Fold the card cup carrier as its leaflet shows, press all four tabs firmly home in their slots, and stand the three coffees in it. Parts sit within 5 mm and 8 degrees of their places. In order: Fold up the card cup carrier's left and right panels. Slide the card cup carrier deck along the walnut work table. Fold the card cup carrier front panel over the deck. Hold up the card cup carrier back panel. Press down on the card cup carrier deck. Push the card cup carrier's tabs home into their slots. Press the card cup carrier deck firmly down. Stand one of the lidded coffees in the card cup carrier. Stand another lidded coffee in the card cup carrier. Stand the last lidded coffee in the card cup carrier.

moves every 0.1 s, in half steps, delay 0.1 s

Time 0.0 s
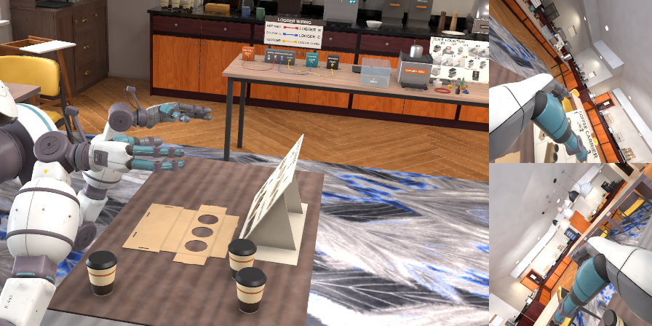C522 R461619558590502544544489411119t521486652i530630654m506630655e391698475 L468649713590497456456488411119t521513652i530370654m506370654e366755699

hold
B498501501
B493505502
B485510505
B477516508
B470521511
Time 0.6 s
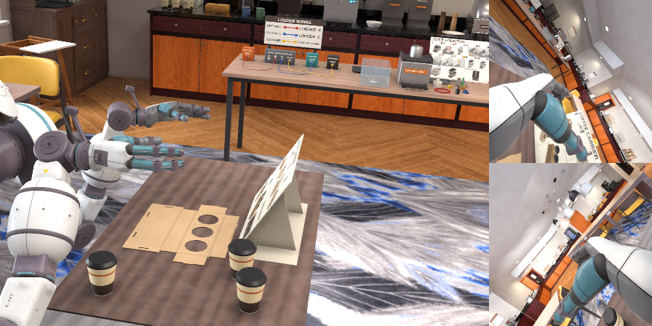C522 R460619561589502545545490411119t521486652i530630654m506630655e390698478 L467649716590497457456489411119t521513652i530370654m506370654e364755702

B463526512
B457529514
B453532516
B449535518
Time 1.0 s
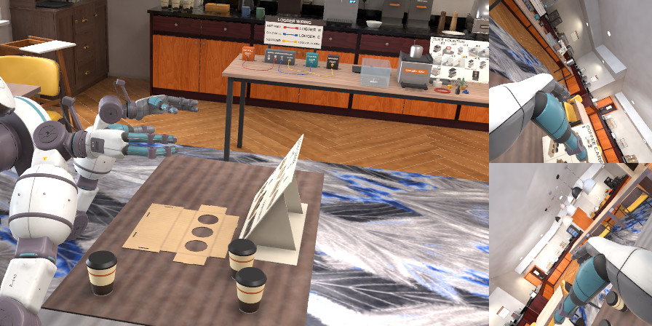C522 R453619582588502548548489413119t521486652i530630654m506630655e386698496 L454649737591497460460488409119t521513652i530370654m506370654e352755719

B446537519
B444538519
B444538519
B444537519
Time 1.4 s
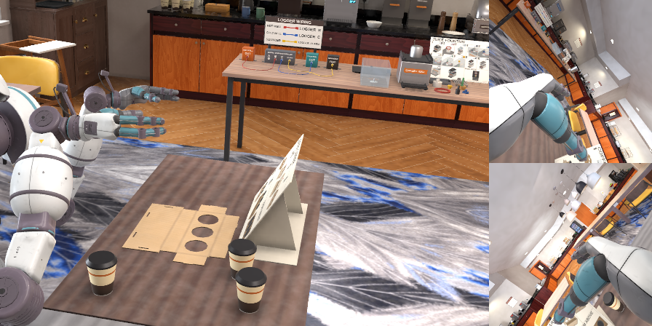C522 R441619613585502552552489415119t521486652i530630654m506630655e379698524 L434649768593497464464488407119t521513652i530370654m506370654e334755745

B446536518
B449535517
B453533516
B458529515
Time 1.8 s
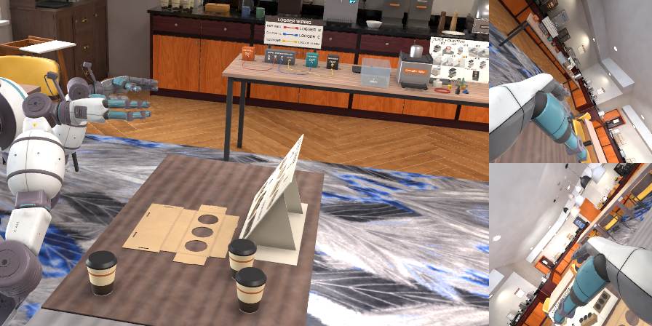C522 R427619644583502556556489418119t521486652i530630654m506630655e370698551 L412649798595497469469488406119t521513652i530370654m506370654e313755769

B464525513
B470520510
B477516508
B484511505
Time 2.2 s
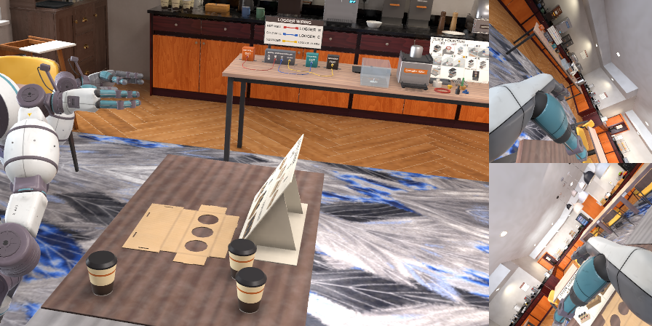C522 R416619665580502559559489420119t521486652i530630654m506630655e363698570 L395649819596497473473488405119t521513652i530370654m506370654e298755786

B492506503
hold
hold
hold
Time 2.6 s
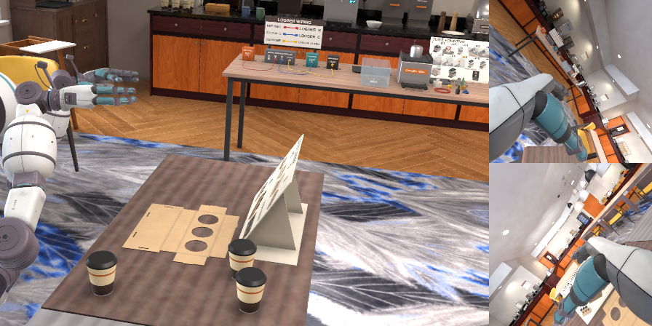C522 R413619671580502560560489421119t521486652i530630654m506630655e361698576 L391649824596497474474488404119t521513652i530370654m506370654e293755791

hold
hold
hold
Li498500500m500512500
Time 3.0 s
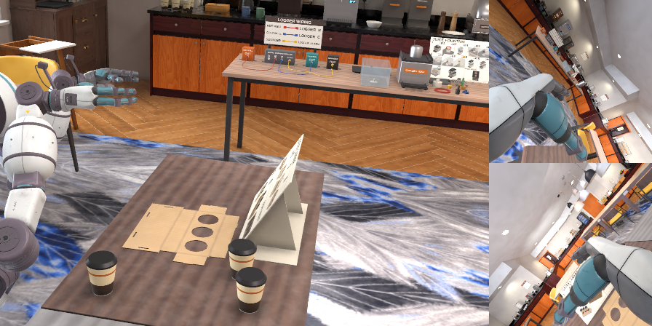C522 R413619670580502560560489421119t521486652i530630654m506630655e361698575 L391649824596497474474488404119t521513652i530370654m506370654e294755790

Li495500500m500542491
Li493500499m501566464
Li494500499m503557446
Lm501529457
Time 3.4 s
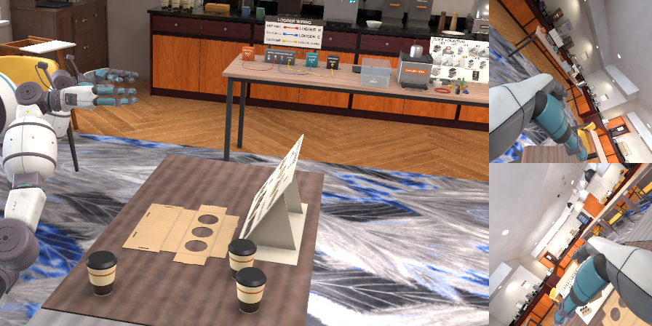C522 R413619670580502560560489421119t521486652i530630654m506630655e361698575 L391649824596497474474488404099t521514652i525371653m507417641e294755790

Lm500508476
Lm501501490
hold
hold
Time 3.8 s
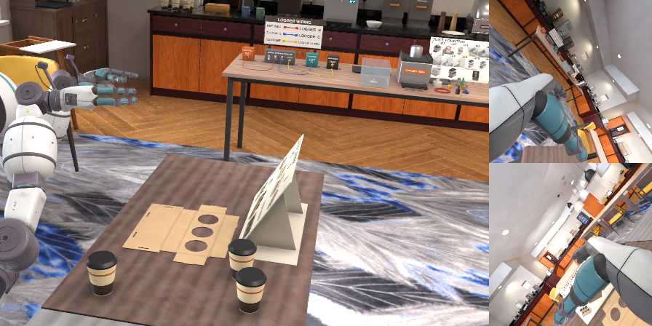C522 R413619670580502560560489421119t521486652i530630654m506630655e361698575 L391649824596497474474488404085t521514652i522371653m508446595e294755791

hold
Ri498500500m500490500
Ri496500500m500463493
Ri493500499m501436468
Ri494500499m502441450
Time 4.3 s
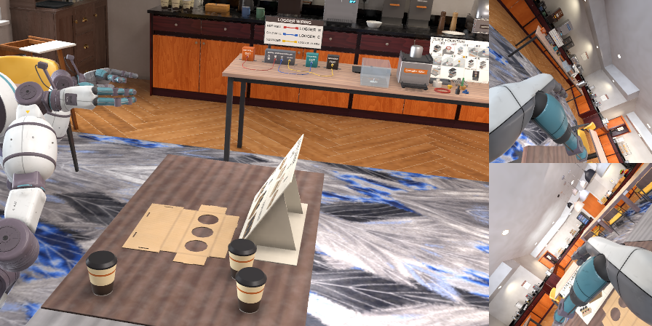C522 R413619670580502560560489421115t521486652i528629654m506614653e361698575 L391649824596497474474488404086t521514652i522371653m509445593e294755791

Rm503467450
hold
Rm501498490
Rm501500497
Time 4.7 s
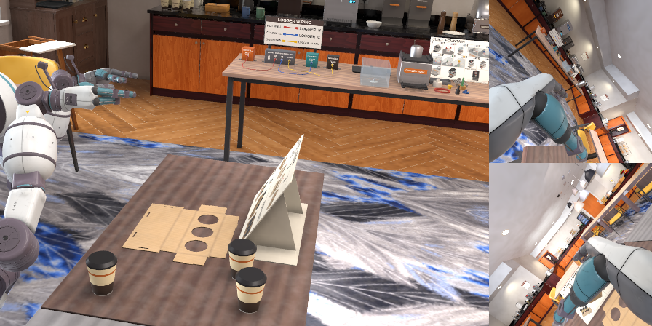C522 R413619670580502560560489421085t521486652i522629653m508555596e361698575 L391649824596497474474488404086t521514652i522371653m509445593e294755791

hold
R500498500498498499500t500502500i499491502m500500499 L500496500503502499500t500498500i500509502
R503492497490492499500t500505501i499488502 L499478502512510496500t500495501i500512502
R506484494480484495500t500508501i500487501 L497460501521520495500t500492501i500513501
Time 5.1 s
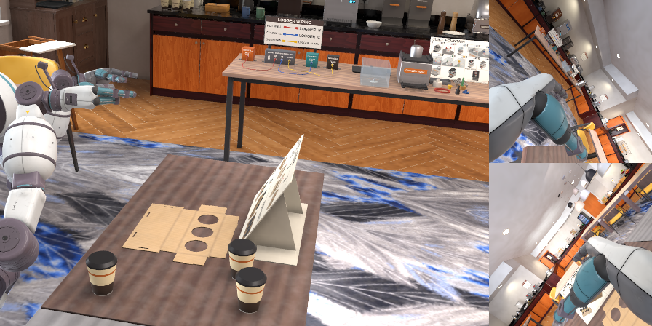C522 R413619671579503561561488422081t522488652i521624654m509555593e361698575 L391649824596496473473490404081t522512652i522376654m509445593e293755791

R510482489475478493500t500509501i500489500 L501452496526526492500t500491501i500511500
R512482485474478495500t500510500i500490500e465470424 L506452489529526491500t500490500i500510500
R517486481474478495500t500510500i500490498e459468422 L515456482529526489500t500490500i500510498
R520488479474476495500t500510500i501489493e454470425 L519460477529526491500t500490500i500510493
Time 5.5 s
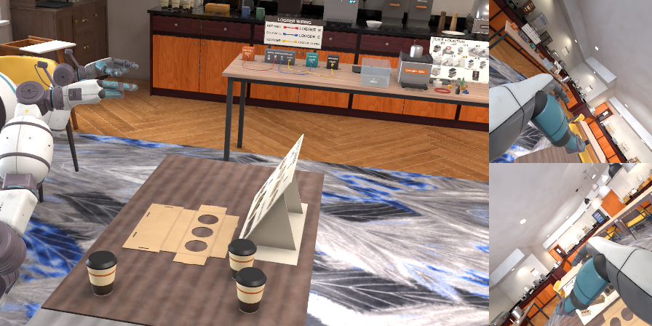C522 R415615669570511570570473434061t522500653i521608654m509555593e356694564 L392639822590499456456510411061t522500653i522392654m509445593e292750799

R523494476475476493500t500510500i502490487e450474425 L525466471527526490500t499490500i501510487
R526494473475476493500t500510497i503491484 L530468464527526490500t500490496i502509484
R530498470475476493500t501511490i501497492 L536472458527528490500t501489490i501504492
R533500467474478495500t502511483i501497495 L540472453529528491500t502490484i501503494
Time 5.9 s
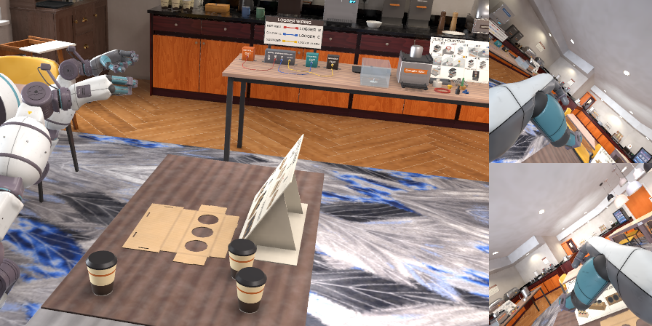C522 R420615665559522577578460452040t522513651i524593638m509555593e347687549 L397632815580504440442529424041t522487651i524406638m509445593e294745806

R535504466474478495500t501509484 L544478448529526491500t502493487
R536506464474476495500t500504491e450450442 L547480444527526490500t501496491
R539512461474476495500t500501500e450446444 L551486439527526490500t500499499i500501499
R540514459475478493500t500503502i500496498m500500497e454440450 L555488434527526490500t500496500i501504499m500500497e550470522
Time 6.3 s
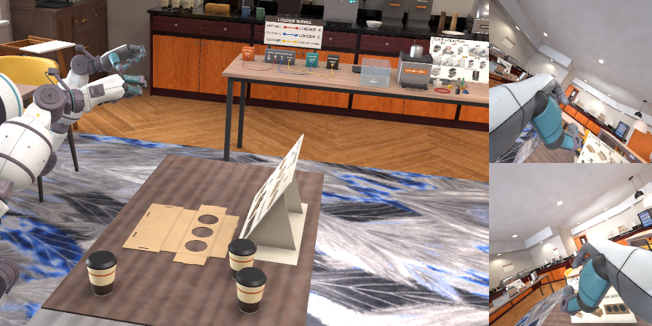C522 R427616659548535581582450473029t523524635i525592636m509555593e338679538 L405628803568513428432547444030t524477635i525408635m509445593e300738813

R542518460475478493500t501501498i500500499m500500499 L559494429529526491500t500498498i500500501m500500499
R544520458474478495500i500501500m500500501 L561498428529526491500t500498499i500502500
R545522456476476496500 L562502424529526491500t500500498i499498501m500500501
R545526456476476496500m500500501 L565504423527526490500
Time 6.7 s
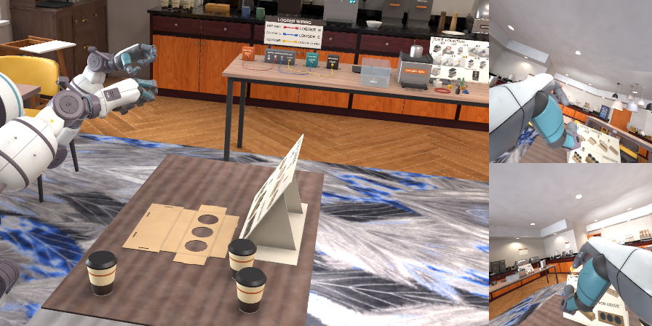C522 R435621651537548580582443496027t524525633i525591635m509555593e330666529 L417627788555525420427561469027t524475635i525410635m509445592e310731818

R546530455474478495500 L568508420527526490500i500498500
R547534455474478495500 L569514418529526491500
R549540458474478495500 L570518416528526493500
R548544460475478493500 L570520414528526493500
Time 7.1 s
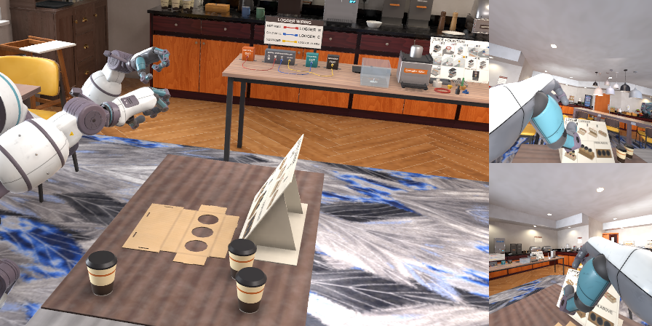C522 R444628642527560575579441519028t524525633i525591635m509555593e329659527 L430630772541538417428569496028t524475634i525408635m509445592e321721823

R546546461475478493500 L570524414529526491500
R544550460475478493500 L570530414527526490500
R543554462474478495500 L570534414527524490500
R542556464474478495500 L568538416526524492500
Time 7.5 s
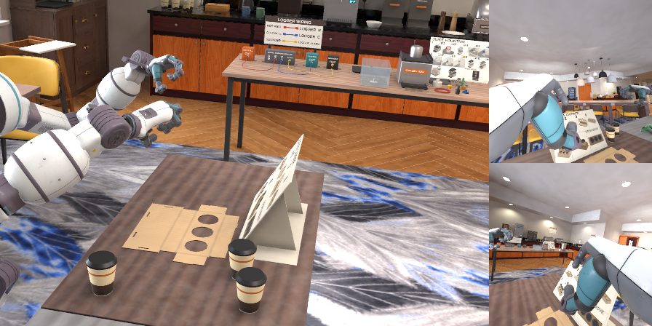C522 R453638633519572567571443541028t524525633i525591635m509555593e336665533 L444635754528552420434571523028t524475634i525408635m509445592e334708827

R537554466476480496500e532500528 L561536424526522492500e565438497
R533552471479484495500e526498522 L555536434522520493500e558446493
R530550475479484495500e526498524 L549536439520518492500
R528556474479484495500e527500524 L549540439522518493500
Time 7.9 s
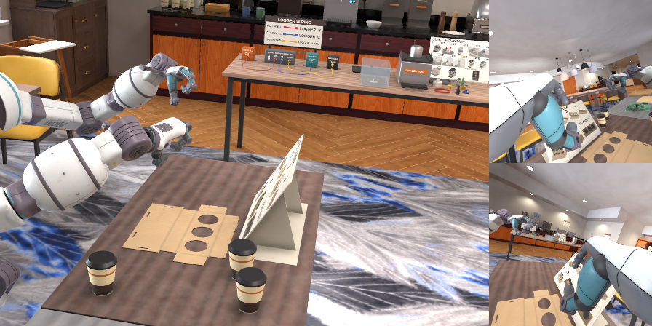C522 R459648627514580558563448557028t524525633i525591635m509555593e343667539 L455642741520564425442569544028t524475634i525408635m509445592e348695827

R530558475478484497500 L552544438522520493500
R533568473478482497500 L555552433524522492500
R532576475476480496500 L557560427526524492500
R529586476474480495500e531498532 L557566427529524491500
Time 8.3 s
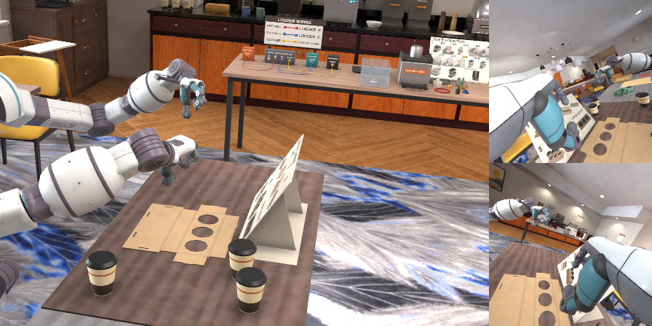C522 R466662621509588546552456573028t524525633i525591635m509555593e349667545 L467653727512575435455562564028t524475634i525408635m509445592e363693817

R529588478472480495500e525494530 L555570428529524491500
R524588481475480493500 L549574432529524489500
R520588484475480493500 L545578437529524489500
R517594487476482496500 L543586445530526492500
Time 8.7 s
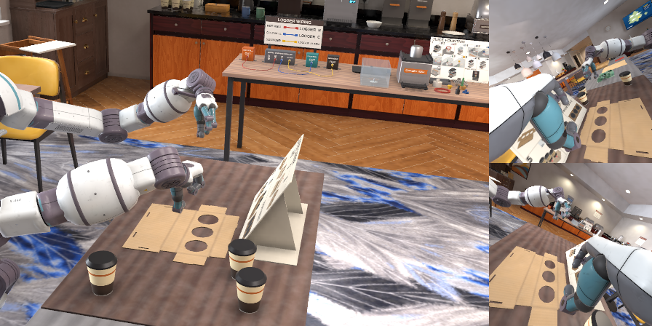C522 R472681616508595531539468586028t524525633i525591635m509555593e355668552 L477669713506586450472550582028t524475634i525408635m509445592e380693800

R517594489476482496500 L539590448530526492500
R513596492476482496500e518510527 L534594452529526491500
R508594494476482496500e515506522 L529598459529524489500
R505594498479482495500 L523602466529524489500
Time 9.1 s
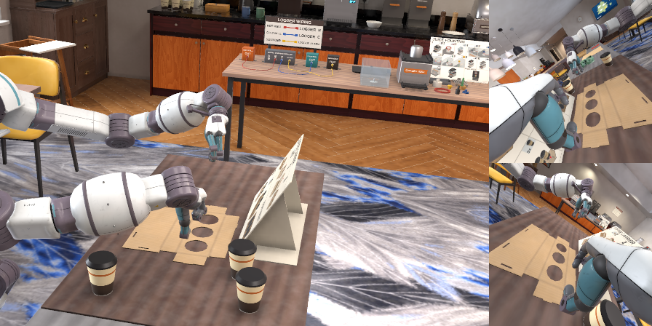C522 R475701613508598517526482595028t524525633i525591635m509555593e359671558 L485688703504594467492533594028t524475634i525408635m509445592e391692786

R503594499479484495500 L518606472529524491500
R502570501486490497500 L512610479529524491500e518502460
R501536503 L508608484529524491500e511504468
R500510500498500499500 L503578492519516494500e507504481
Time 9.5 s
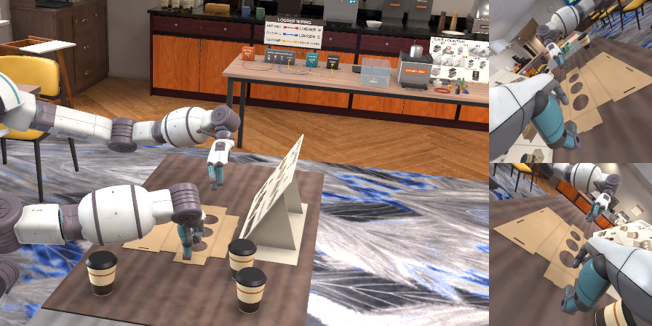C522 R475717613510599506516492598028t524525633i525591635m509555593e361675562 L489711699506599486510513599028t524475634i525408635m509445592e395693776

R498504499498500499500 L499540496e503506491
L501512503503500499500
hold
hold
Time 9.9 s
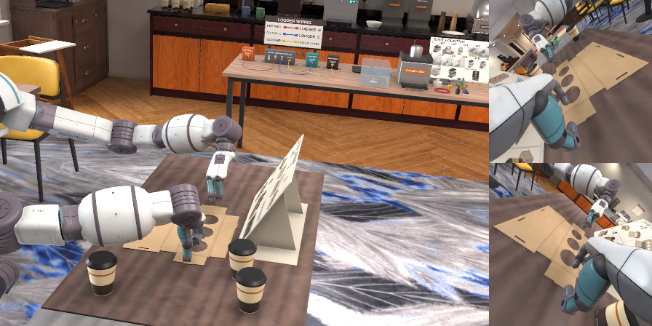C522 R475718613510599505516493598028t524525633i525591635m509555593e361675563 L489719698507599492516507599028t524475634i525408635m509445592e396694773

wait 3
L501498498
R501500498
hold
hold
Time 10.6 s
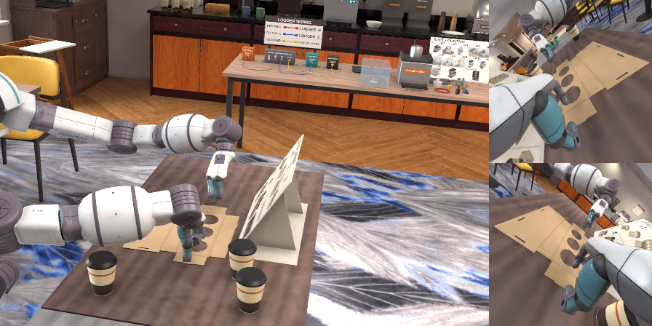C522 R475718612510599505516493598028t524525633i525591635m509555593e361675563 L489719698507599492515507599028t524475634i525408635m509445592e396694773

hold
hold
Le501482515
Le502466526
Le503458529
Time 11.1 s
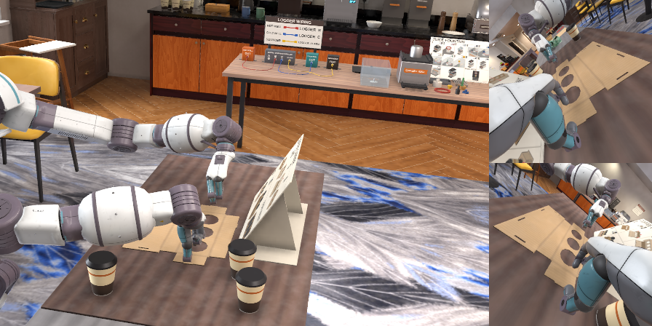C522 R475718612510599505516493598028t524525633i525591635m509555593e361675563 L489719698507599492515507599028t524475634i525408635m509445592e396692774

Le502458524
Le503460522
R500500500 Le501460522
L500502500e502464518
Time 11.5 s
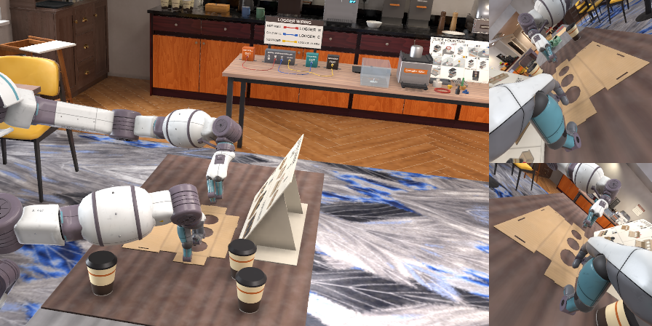C522 R475718612510599505516493598028t524525633i525591635m509555593e361675563 L489719698507599492516506599028t524475634i525408635m509445592e397684779

Le500474513
hold
hold
hold
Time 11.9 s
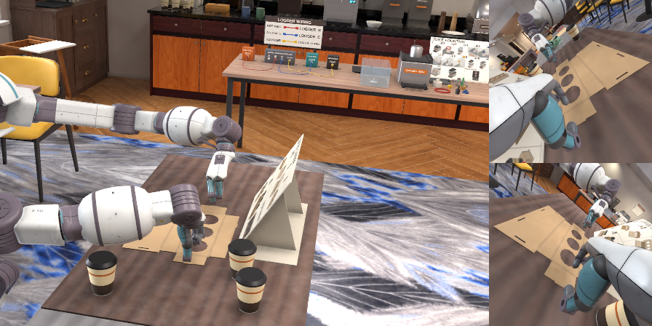C522 R475718612510599505516493598028t524525633i525591635m509555593e361675563 L489719698507599492515507599028t524475634i525408635m509445592e397678781

R500528506 L497522497
R498554512 L493544495
R499558510 L495548496
R501536504 L498532499
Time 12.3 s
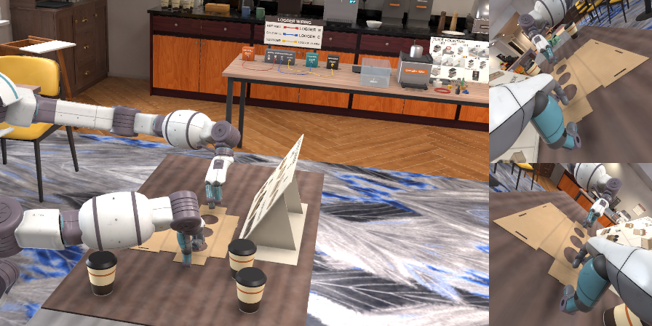C522 R475725614510599505516493598028t524525633i525591635m509555593e361678563 L488724698507599492515507599028t524475634i525408635m509445592e397681781

R500518500 L498518499
R498514499 L498514499
Re501498498 Li500500501
Lt501501500
